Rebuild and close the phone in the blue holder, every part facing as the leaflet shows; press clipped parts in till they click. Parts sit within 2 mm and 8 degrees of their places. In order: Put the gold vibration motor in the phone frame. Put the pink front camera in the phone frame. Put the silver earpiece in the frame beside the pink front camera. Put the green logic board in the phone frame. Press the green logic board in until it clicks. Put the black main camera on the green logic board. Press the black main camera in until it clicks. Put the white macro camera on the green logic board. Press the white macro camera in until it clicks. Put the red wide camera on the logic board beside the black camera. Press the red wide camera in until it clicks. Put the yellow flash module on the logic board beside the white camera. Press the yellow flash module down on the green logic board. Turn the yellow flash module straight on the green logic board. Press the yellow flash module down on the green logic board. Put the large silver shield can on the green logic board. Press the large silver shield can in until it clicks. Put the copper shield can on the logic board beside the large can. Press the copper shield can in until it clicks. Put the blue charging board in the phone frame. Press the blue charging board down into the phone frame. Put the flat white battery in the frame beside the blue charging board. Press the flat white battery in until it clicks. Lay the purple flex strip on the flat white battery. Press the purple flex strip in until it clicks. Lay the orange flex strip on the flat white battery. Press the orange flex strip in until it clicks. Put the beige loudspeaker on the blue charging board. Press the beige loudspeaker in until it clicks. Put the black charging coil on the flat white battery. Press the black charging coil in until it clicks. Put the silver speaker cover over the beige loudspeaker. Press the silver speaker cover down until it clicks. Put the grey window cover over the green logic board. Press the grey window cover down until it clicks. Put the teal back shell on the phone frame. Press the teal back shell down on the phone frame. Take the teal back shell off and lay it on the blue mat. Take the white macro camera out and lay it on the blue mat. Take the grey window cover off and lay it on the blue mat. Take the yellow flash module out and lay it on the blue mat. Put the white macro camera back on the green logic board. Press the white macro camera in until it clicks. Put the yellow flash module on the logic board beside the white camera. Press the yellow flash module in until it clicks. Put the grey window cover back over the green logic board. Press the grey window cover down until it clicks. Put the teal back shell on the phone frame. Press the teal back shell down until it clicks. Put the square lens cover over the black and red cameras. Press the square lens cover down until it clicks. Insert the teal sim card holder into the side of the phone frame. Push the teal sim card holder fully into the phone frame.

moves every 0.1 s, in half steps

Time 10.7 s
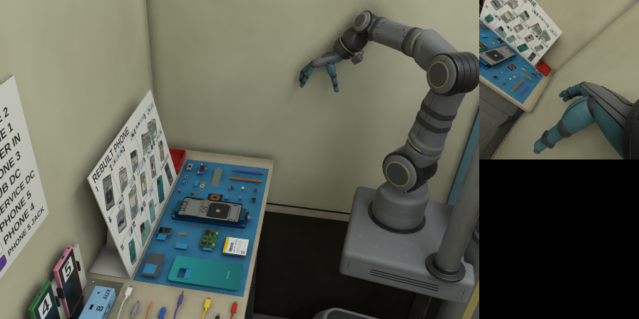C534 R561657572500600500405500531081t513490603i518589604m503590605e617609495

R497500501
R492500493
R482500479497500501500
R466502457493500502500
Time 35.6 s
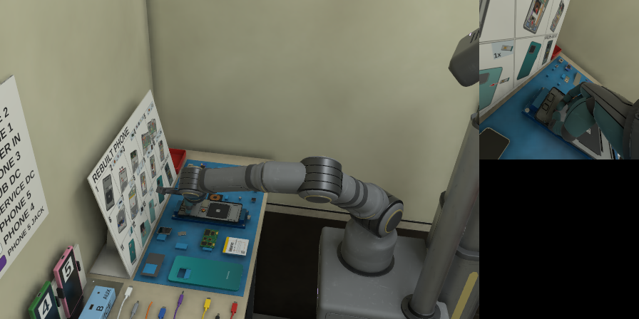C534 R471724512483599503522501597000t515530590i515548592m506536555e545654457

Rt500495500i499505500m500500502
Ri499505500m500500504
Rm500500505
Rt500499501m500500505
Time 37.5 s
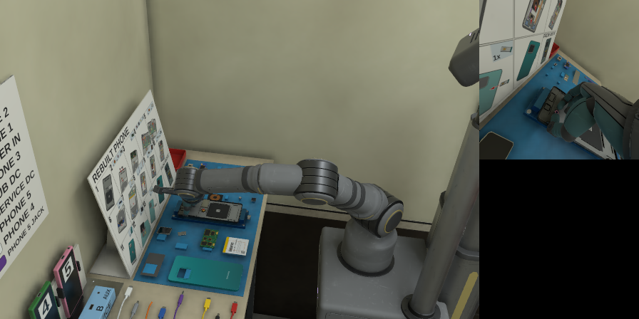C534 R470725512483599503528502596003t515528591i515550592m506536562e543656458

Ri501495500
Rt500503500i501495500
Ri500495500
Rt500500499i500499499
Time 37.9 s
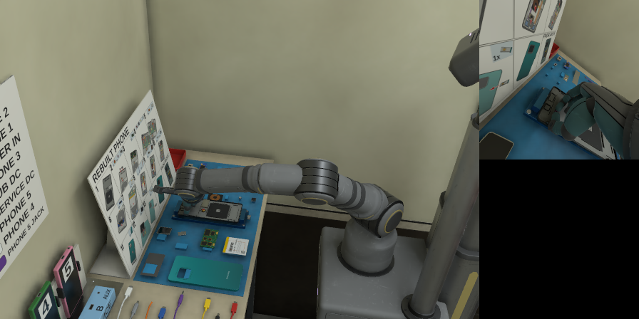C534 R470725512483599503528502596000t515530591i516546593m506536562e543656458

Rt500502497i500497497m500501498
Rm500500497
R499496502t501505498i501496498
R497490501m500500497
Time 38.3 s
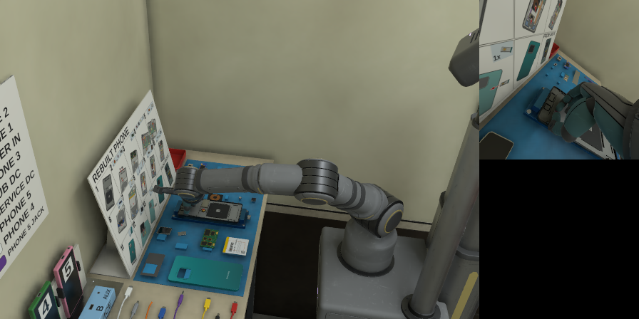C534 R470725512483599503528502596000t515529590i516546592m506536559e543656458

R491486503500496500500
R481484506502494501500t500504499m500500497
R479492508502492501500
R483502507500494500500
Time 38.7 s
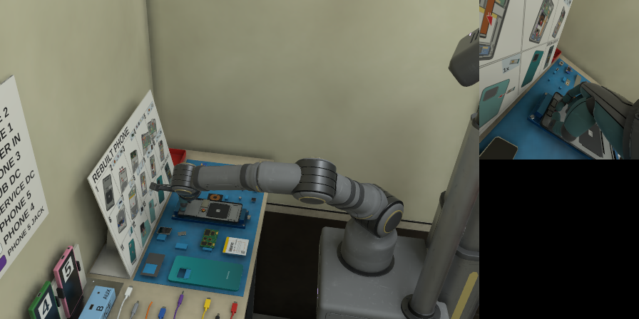C534 R467722513483599503524501597000t515530591i516546592m506536556e542656459

R489506503m500501498
R493504502499498502500
hold
R499502502500498500500
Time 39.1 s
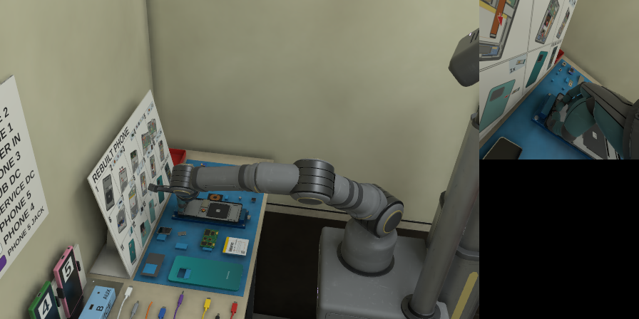C534 R466723513482598503523501597000t515530591i516546592m506537554e541657459

R499500502
hold
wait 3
R501502503500502500500
R501504504
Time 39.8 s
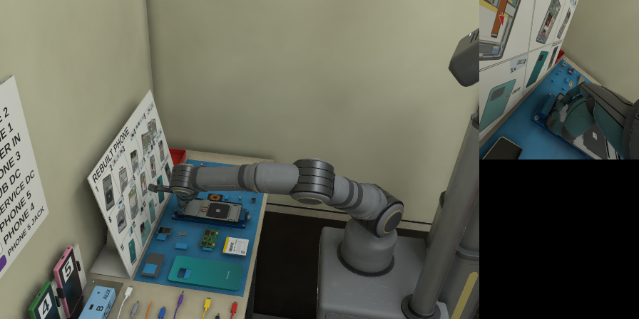C534 R466724513483599503523501597000t515530591i516546592m506537554e541657459

R501506504
R501506503500502500500t501503498i500497498
Rt500501500i500499500
Rt500499500i500501500
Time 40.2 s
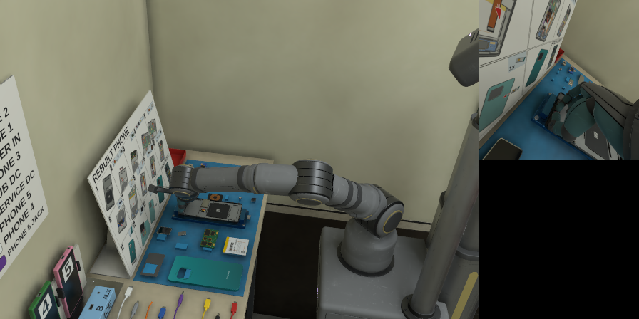C534 R466725513483599503524501597000t515529591i516546592m506537554e541658459

Ri500502500
Rt500497500i500503500
Rt500497500i500503500
R499500502t500496500i500504500
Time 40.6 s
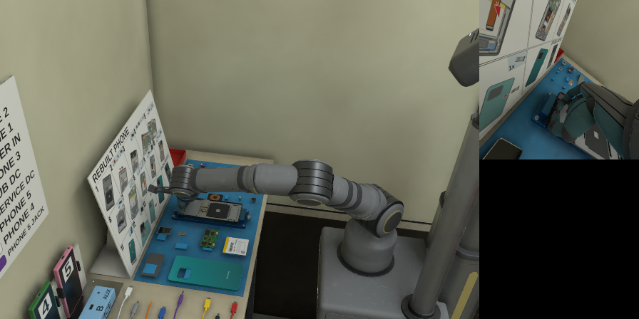C534 R466725513483599503524501597003t515527591i516549592m506537554e541658459

Rt500499500i499504500m500499504
Rm500500505
Rm500499506
hold
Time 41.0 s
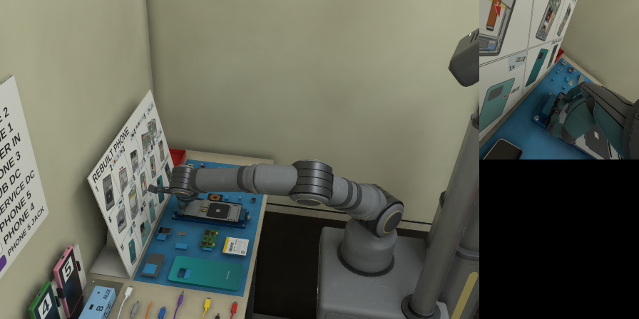C534 R466725514483599503524501597006t514526591i515552592m506537559e541658459

R500496500
R500492500
R502486501
R506482500m500500501
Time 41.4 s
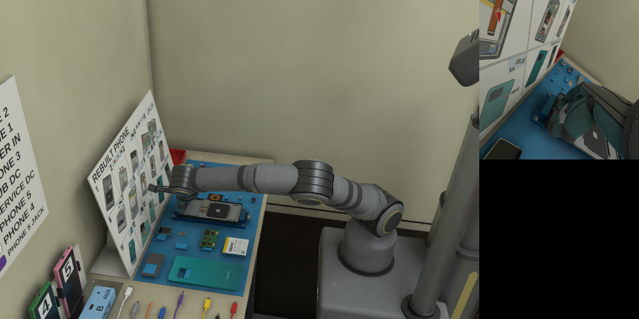C534 R466724513483599503524501597006t514526591i515553592m506536561e541657459

R511484499
R511486499
R509492499
hold
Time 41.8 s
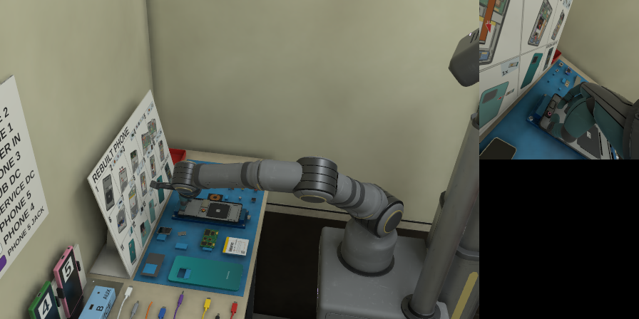C534 R467721513483598503524501597006t515526591i515553592m506536562e543655459

hold
hold
R498492512498494499500t500497500i500503500
R498488525498488499500t499492501i499508500
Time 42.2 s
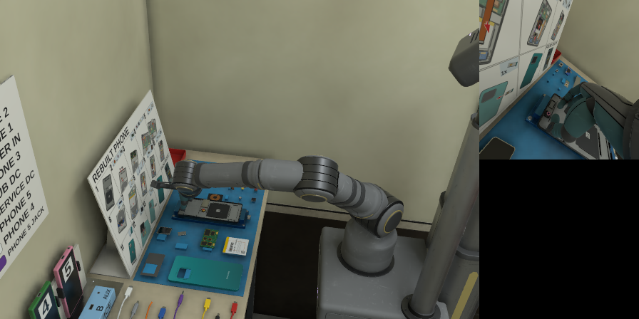C534 R468720514483599502522501597008t514525591i515554592m506536562e543655459

R496484543498478499500t498487500i498513499
R497488554496470499500t498484502i498517502
R497492566494464498500t499484506i499516506
R496496570494462498500t500488506
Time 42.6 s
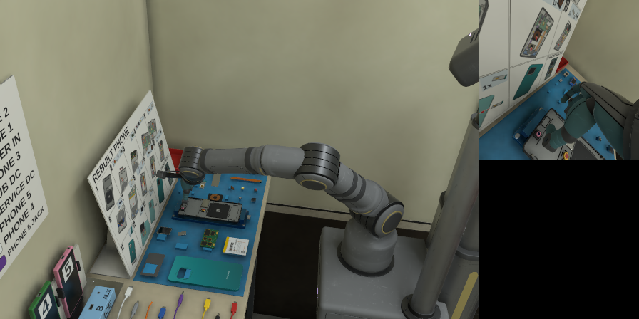C534 R467719523484599497504504600035t513508595i513573596m506536562e544651465

R495498572494460498500i500505504
R495500572494460498500
R495504572496460499500
R495506572497460497500
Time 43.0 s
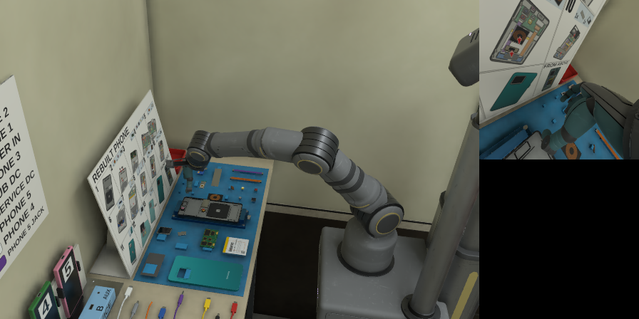C534 R466719536488599490479507598041t513503597i513576598m506536562e544648475

R496510570497460497500
R497514568495462496500
R497518562496466499500
R496520551496472499500
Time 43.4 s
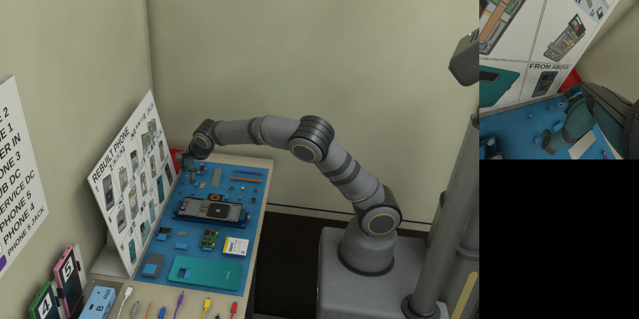C534 R466721546492599486460510591041t513503597i513576598m506536562e544648487

R497520535498480499500
R499520521498488499500
R499514510500494500500
R500510506500496500500
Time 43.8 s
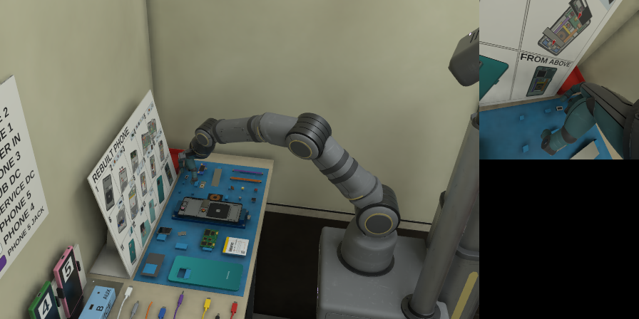C534 R465725551494599485451510587041t513503597i513576598m506536562e543650493

hold
hold
hold
R500500500
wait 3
R500506500
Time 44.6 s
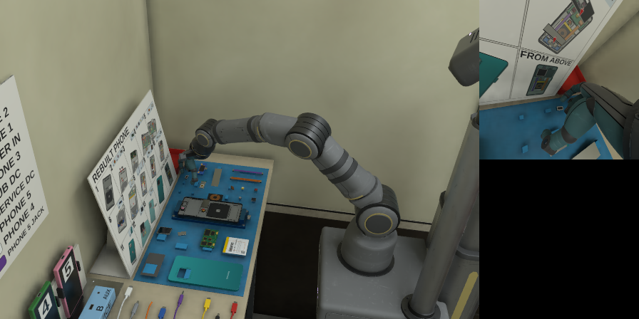C534 R465725551494599485451510586041t513503597i513576598m506536562e543650493

R501512498
R501516498
R501514498
R500510500
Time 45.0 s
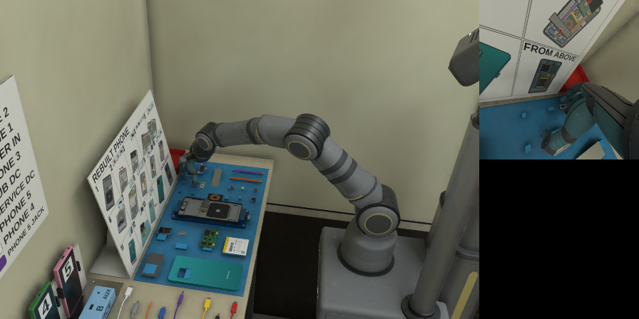C534 R465728551494599485451511586041t513503597i513576598m506536562e542651493

R500508500
R507504498
R514502496
R521502494
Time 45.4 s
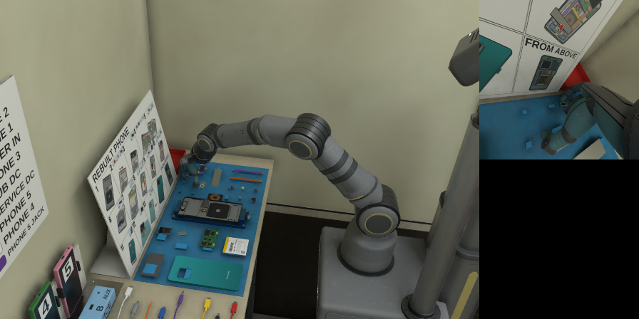C534 R466729551494599485450510586041t513503597i513576598m506536562e543650493

R521502494
R514500496
R506498500
R501492503
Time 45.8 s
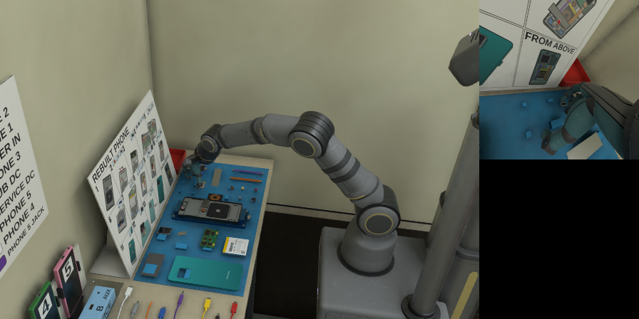C534 R469728550494599485450510586041t513503597i513576598m506536562e544648492

R499486502i499498500
R499478502i500499500
R500476500
R500482500i500501500
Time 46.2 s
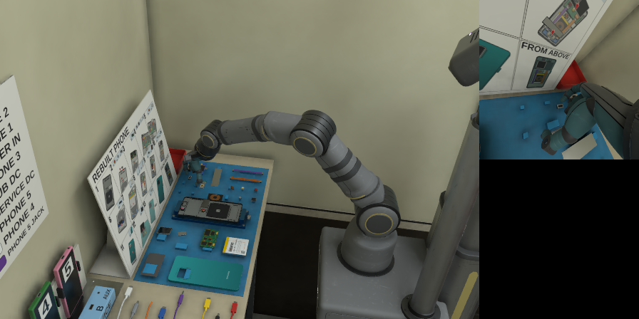C534 R469725550494599485451510586041t513503597i513575598m506536562e545648492

hold
hold
hold
R501498503502506501500t500505495i500494494
R501498504502514501500t500512493i501489493
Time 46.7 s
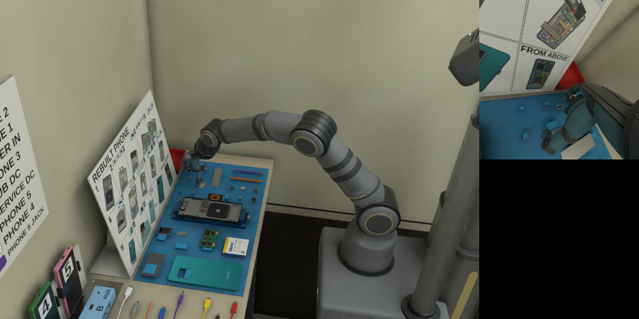C534 R469724550494599485451510587039t513504597i512574597m506536562e545647492

R500500506501524503500t500512494i501489494
R501500511501532503500t500510497i501490498
R501502511503536503500t501507499i501495500
R500500513505540504500t501503500i501495500
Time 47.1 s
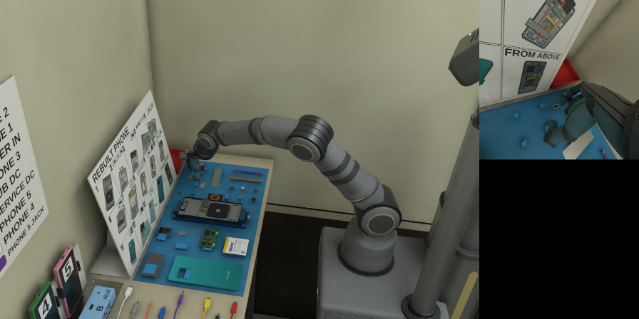C534 R469724552490599487467509594020t513517591i514561592m506536562e543649488

R501500511505540504500i501495500
R500500513505540504500i500496500
R503502511505540504500t500501500
R502504513505540504500t500504500
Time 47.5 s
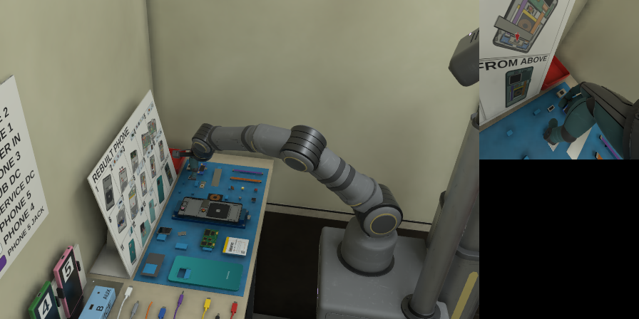C534 R469724554486599492488506599016t514518591i514557592m506536562e539653484

R501504511506540502500t500501499i500498499
R501506511506540502500t500503498i501496498m500500498
R499506510504536501500t500500499i500500499m500501501
R499506510504530501500t500502500i500499500m500501500
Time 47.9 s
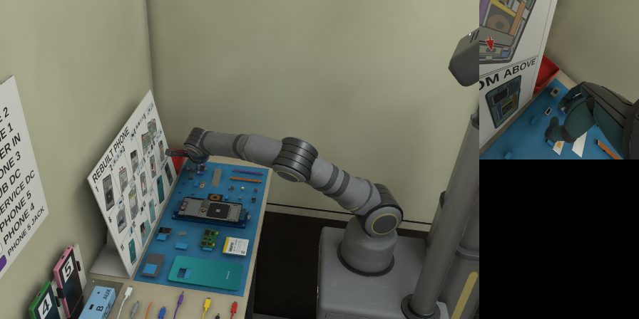C534 R469726556483599500516503599012t514521590i515554590m506536561e534659481

R500506506502520501500i499502501m500500502
R501506504502512501500
R501506503502506501500
R499504502502504501500i500501500
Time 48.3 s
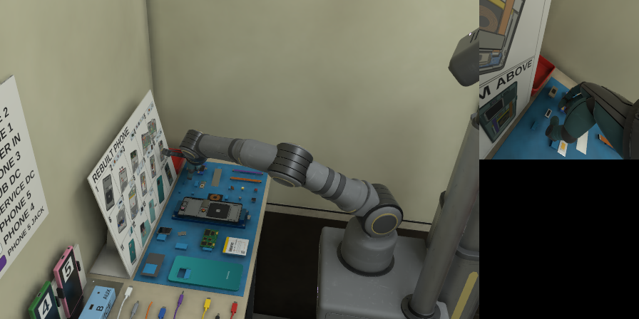C534 R469727557483598503526502597012t514522590i514556591m506536563e532662481

hold
hold
hold
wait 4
R494506504500502500500
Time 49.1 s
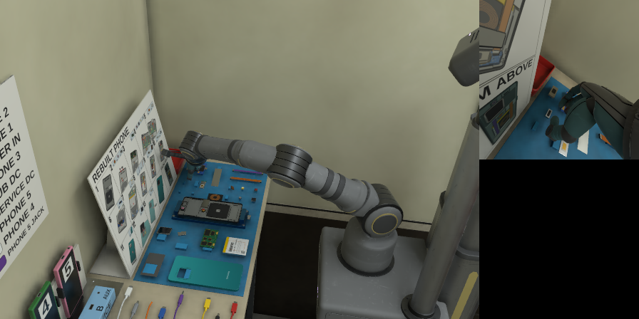C534 R469727557483598504527501596012t514522590i514557591m506536563e532663481

R488514504
R488518504
R493516502
R499512502
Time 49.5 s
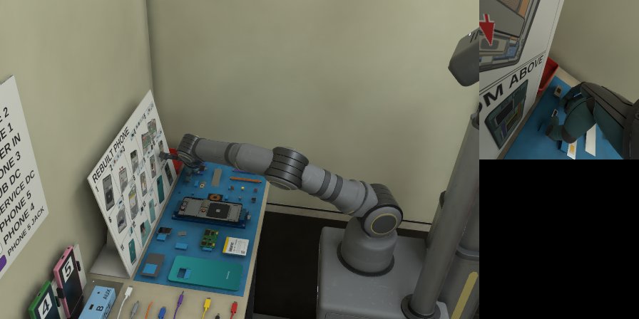C534 R467730558483598504527501596012t514522590i514557591m506536563e530666482

R502508501
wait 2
R499500502
Rt500502500i500498500
Rt501505500i501495500
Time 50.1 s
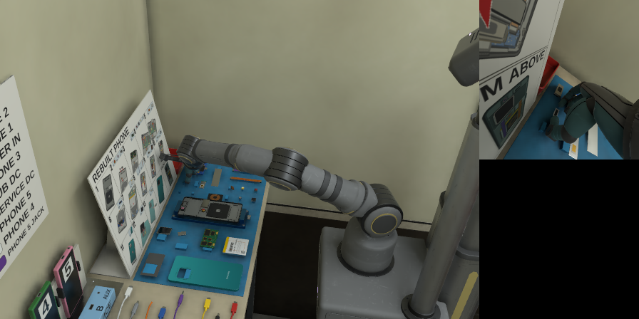C534 R467731558483598504527501596012t514522590i514556591m506536563e530666482

hold
Ri500495500
Ri500496500
Rt500499500i500499500
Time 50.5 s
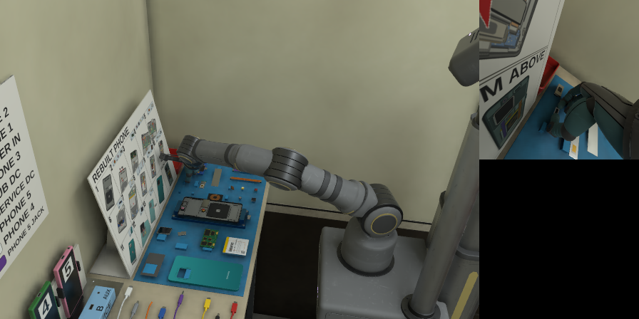C534 R467731558483598504527501596005t515527590i515551592m506536563e530666482

Rt500499499i501498499m500500499
Rt500501498i501497498m500500497
Rt500501499
R500496500t500503499i500496499m500500497
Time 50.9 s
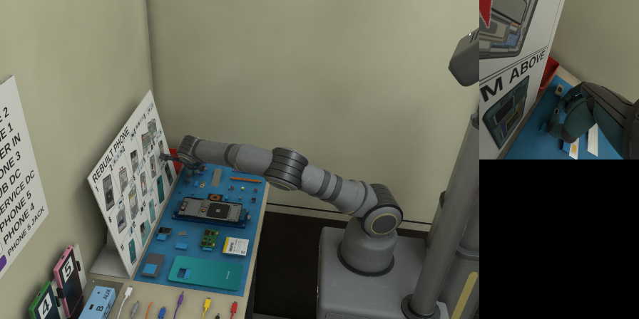C534 R467731558483598504527501596005t515526590i516550591m506536560e530666482

R501490498i500497499m500500497
R500478494t500502500i500498500
R499466483m500500498
R499460458498498499500
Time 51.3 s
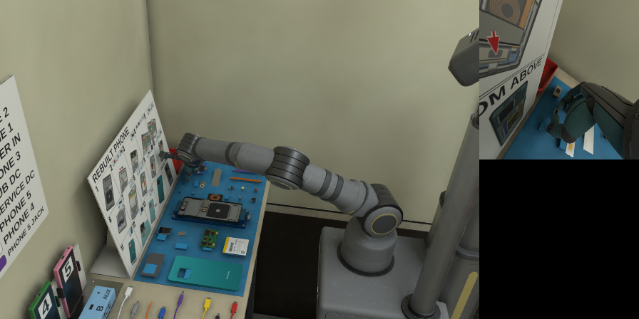C534 R467728556483598504527501596005t515526590i515550592m506536558e531664482

R500460429t500503499i500497499
R500466405500496500500e525472437
R499476394500496500500
R498488392500496500500
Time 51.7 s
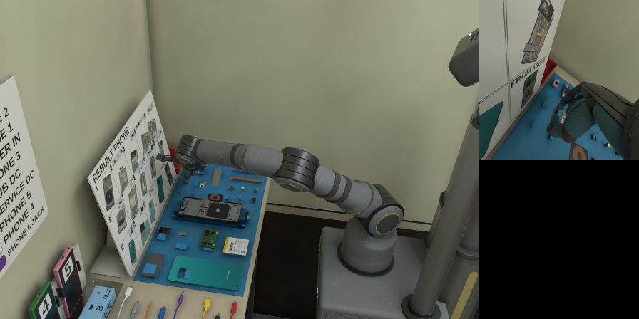C534 R467722541482598503525501597005t515526591i515550592m506536557e535659472

R497494394501496498500
R499502407
R498506422
R498510447498498499500
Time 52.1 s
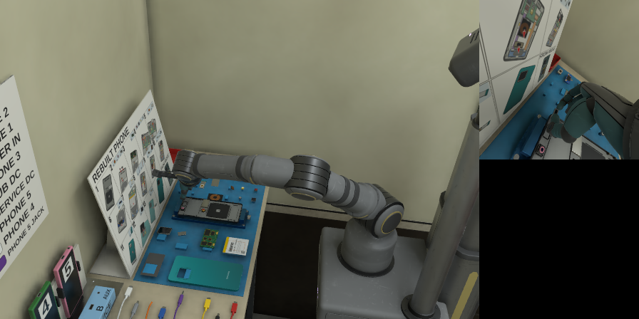C534 R467721524483598504523501597005t515526591i515550592m506536557e540657462

R500510468
R501508485
R500506494
hold
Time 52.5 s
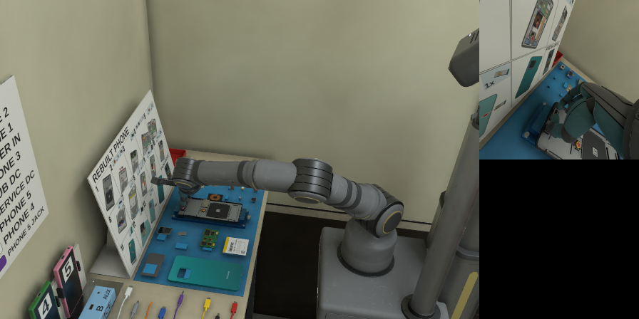C534 R467723519483598503523501597005t515526591i515550592m506536557e540657460

R500502500
R500500500
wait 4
R501502503
R503506503500502500500
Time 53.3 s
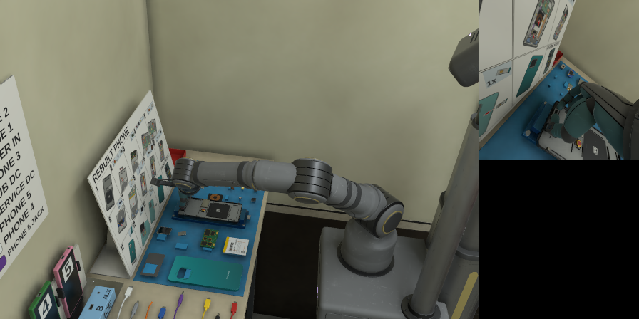C534 R467723519483598503523501597005t515526591i515550592m506536557e540658460

R504508501
R502508501t500502499
Rt500501500i500499500
Rt500499500i500501500
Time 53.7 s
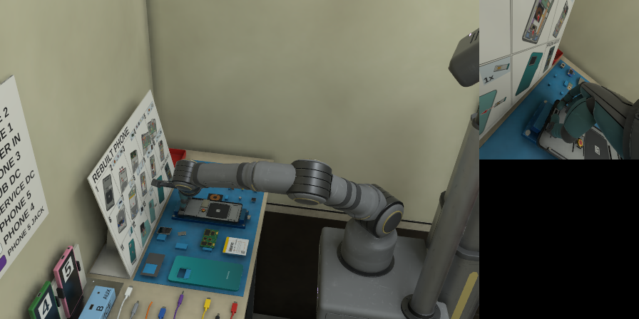C534 R467724519483598503523501597005t515526591i515550592m506536557e540658460

Rt500498500i500502500
Rt500497500i500503500
Rt500497500i500504500
Rt499496500i499504500
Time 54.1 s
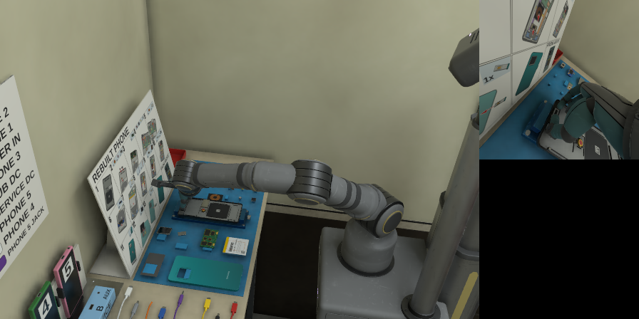C534 R467725519483598503523501597007t515524590i515552592m506536557e540658460

hold
Rt499497501
R500498500t500497501
R502494501t500497502
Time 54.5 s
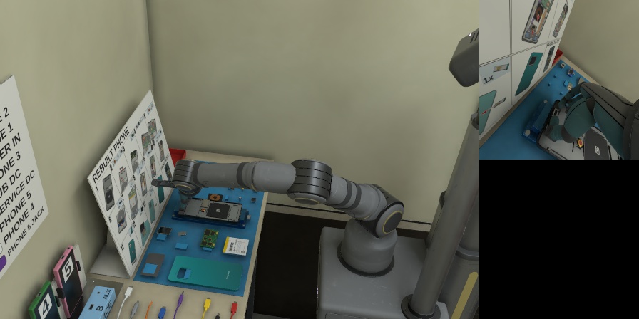C534 R467724519483598503524501597012t514521590i514555592m506536557e540658460

R504488501
R506484500i500499500
R509482499t500502500i500501500m500500502
R511486497t500504499m500500504
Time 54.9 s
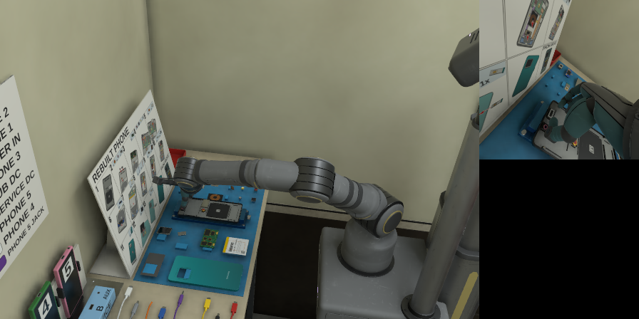C534 R468722519483598503523501597013t514520591i514555592m506536558e541657460

Ri500501500
R504496501m499500503
hold
Rm500500501
hold
Rt500496500i500503500
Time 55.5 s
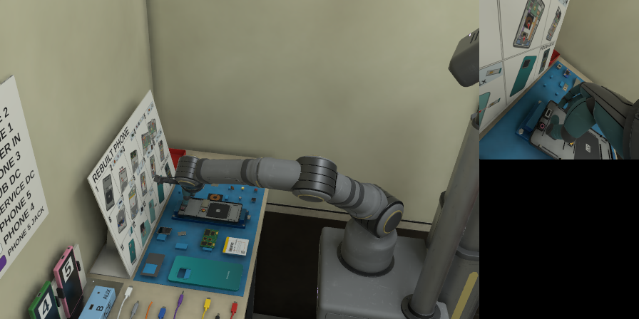C534 R469721519483598503523501597010t514524590i515556592m505536562e542656460

R503496497500494500500t499491501i499509500
R505494491500486500500t497489501i498512500
R509494486500476500500t498491501
R511494480500468500500t498495500
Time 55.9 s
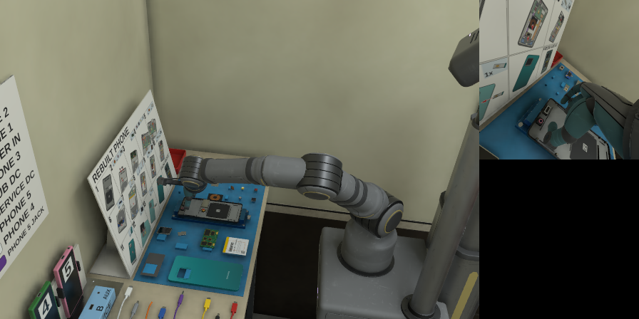C534 R470720517483598501514501599027t512513591i513567592m506536562e545653459

R514496477501462498500
R514496475499458497500t500499499
R514498475499456497500
R514498475499458497500t501499500
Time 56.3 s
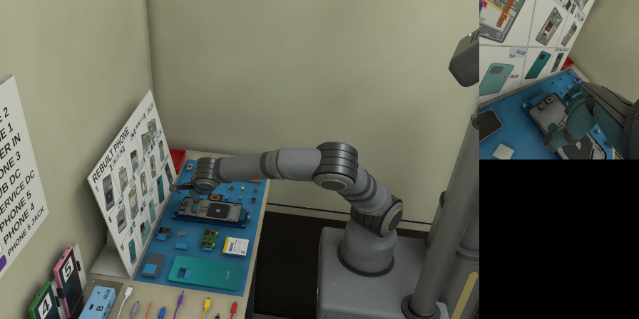C534 R472720512484599497488501599028t512512591i513568592m506536562e552647459

R515500473501458498500
R514500475501458498500
R514500475500458500500
R513500475500458500500
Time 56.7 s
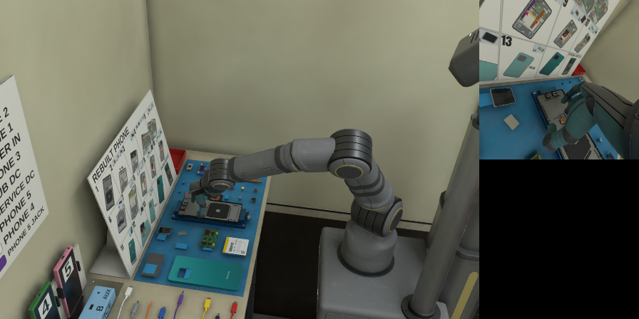C534 R475720507486599493462501593029t513511591i513568592m506536562e560641462

R513500473500458500500
R513502473501458498500
R514502475501458498500
R514502475501458498500
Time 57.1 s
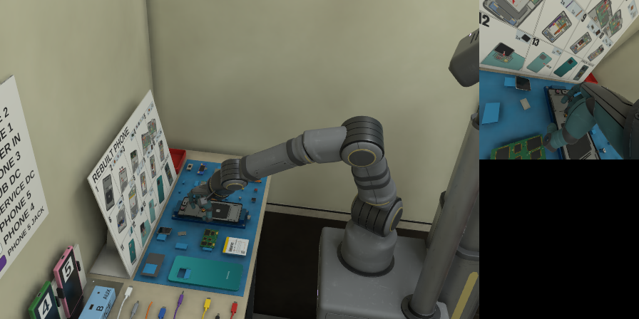C534 R478720502489599491439501580029t513511591i513568592m506536562e566637467

R514502475499456497500
R513504473499456497500
R513504475501458498500
R513504475500458500500
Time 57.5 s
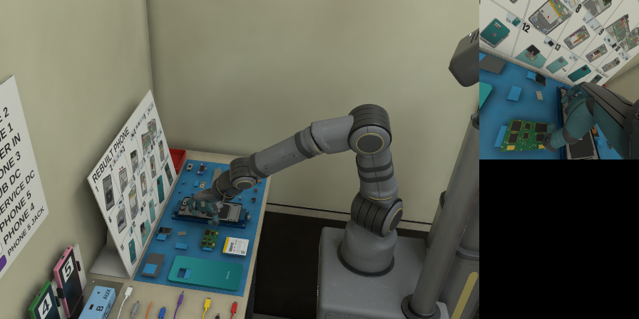C534 R480721497493599489420501561029t513511591i513568592m506536562e571634474

R515506473500458500500
R515506473500458500500
R515508473501458498500
R513508475501458498500
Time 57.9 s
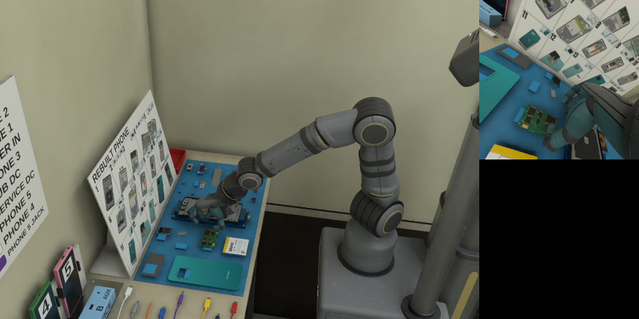C534 R483722493496599488409501541029t513511591i513568592m506536562e574632480

R510508476500462500500
R509510480500468500500
R507512485500476500500
R505512491500484500500
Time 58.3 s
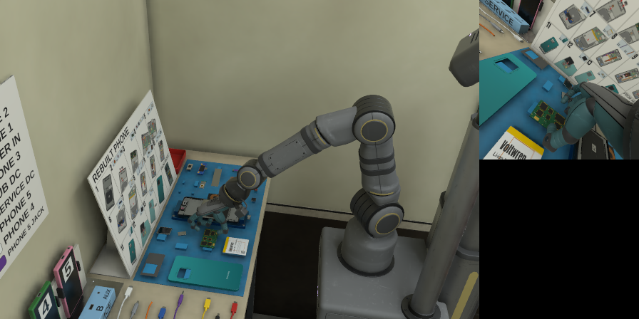C534 R485724489498599488402501520029t513511591i513568592m506536562e574632482

R504508495
R503506499500496500500
hold
R500502500
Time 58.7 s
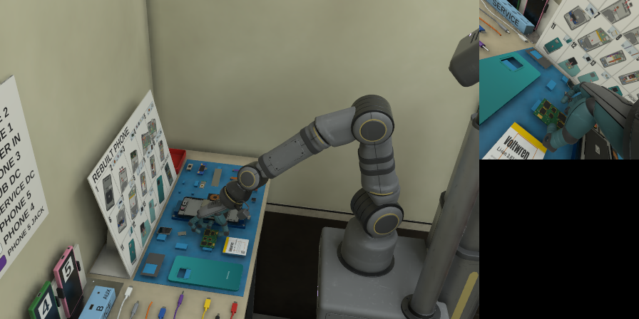C534 R485725488499599488402501517029t513511591i513568592m506536562e574632483

hold
hold
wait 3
R499506502498498499500
R497512501
